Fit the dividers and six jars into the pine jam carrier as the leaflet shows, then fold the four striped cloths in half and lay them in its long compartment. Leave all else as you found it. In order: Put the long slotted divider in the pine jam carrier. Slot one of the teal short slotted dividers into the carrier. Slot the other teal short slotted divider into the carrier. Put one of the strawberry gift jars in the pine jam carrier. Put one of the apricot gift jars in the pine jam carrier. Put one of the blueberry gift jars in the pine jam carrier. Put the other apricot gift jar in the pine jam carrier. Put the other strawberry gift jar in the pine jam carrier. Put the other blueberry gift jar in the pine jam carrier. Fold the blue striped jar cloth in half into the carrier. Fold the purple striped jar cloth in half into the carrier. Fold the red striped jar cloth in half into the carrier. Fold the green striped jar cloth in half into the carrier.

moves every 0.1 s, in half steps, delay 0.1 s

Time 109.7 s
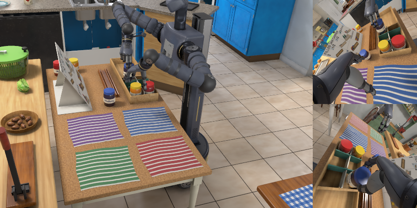C531 R470720722500600500503500400058t515511624i524584625m506584625r490542556l478542551e443660822 L487706637500600500570500429096t515512623i521394624m504394625r487393622l472396602e573690615

R500526500e496506495
R500526500e495510497
R501526502e495512497
R501528502e495512494
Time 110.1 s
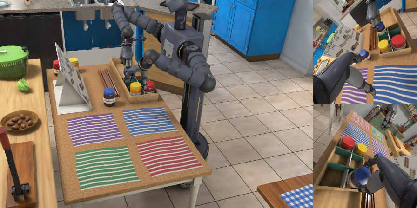C531 R470726722500600500503500400058t515511624i524584625m506584625r490542556l478542551e442662821 L487706637500600500570500429096t515512623i521394624m504394625r487393622l472396602e573689615

R500526500e495512494
R500522500e496512495
R500516500e497510497
R502508499e497506497
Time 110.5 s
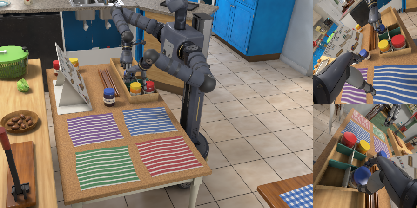C531 R470732722500600500503500400058t515511624i524584625m506584625r490542556l478542551e441665820 L487706637500600500570500429096t515512623i521394624m504394625r487393622l472396602e573690615

R502504499e497502500
R501500502
hold
hold
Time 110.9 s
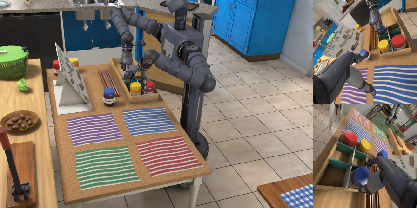C531 R470734722500600500503500400058t515511624i524584625m506584625r490542556l478542551e440666819 L487706637500600500570500429096t515512623i521394624m504394625r487393622l472396602e573690615

hold
R500502500t500512499i500494500m500493499r500501500
Rt501500500i500500501m500499500r500500499
Rt500499500i500502500m500502500r500499500
Rt501498500i500503500m500503500r500499500
Rt501497500i500504499m500504500
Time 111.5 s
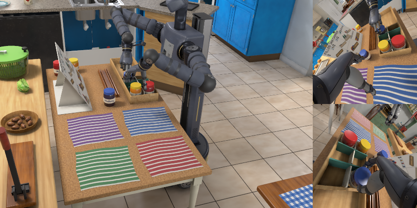C531 R469734722500600500503500400062t514508624i524585626m506586625r490541556l478542550e440666820 L487706637500600500570500429096t515512623i521394624m504394625r487393622l472396602e573690615

Rt501492500i500507500m500507500r500499502l500499501
Rt500494500i500504500m500504500r500501504l501498505
Rt500497500i500502500r500499505l500498504
Rl500499506
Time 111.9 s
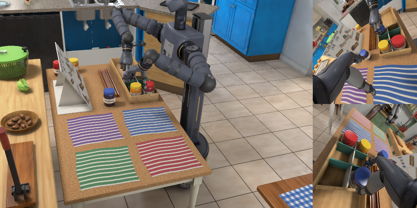C531 R470734722500600500503500400075t515502624i524591625m506591625r490541559l479540554e440666819 L487706637500600500570500429096t515512623i521394624m504394625r487393622l472396602e573690615

Rr500499505l500499504
Rl501499504
Rr500501503
Rt500501500r500500502
